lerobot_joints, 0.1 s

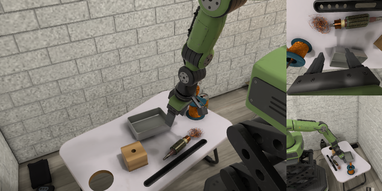R joints -14 103 -6 64 -6 -5 -7, 479 95 336, 30 9 -95, -39 92 -4, 66. Torso joints 21. Camera -114 444 900, 78 -30 -56, -40 -91 -7
{"j1.pos": -13.6, "j2.pos": 102.9, "j3.pos": -6.3, "j4.pos": 63.8, "j5.pos": -6.3, "j6.pos": -5.1, "j7.pos": -7.1, "grip.pos": 71, "t1.pos": 21.2}

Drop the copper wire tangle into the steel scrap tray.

{"j1.pos": -15.1, "j2.pos": 102.2, "j3.pos": -13.7, "j4.pos": 65.6, "j5.pos": -13.2, "j6.pos": 0.8, "j7.pos": -20.9, "grip.pos": 83, "t1.pos": 21.2}
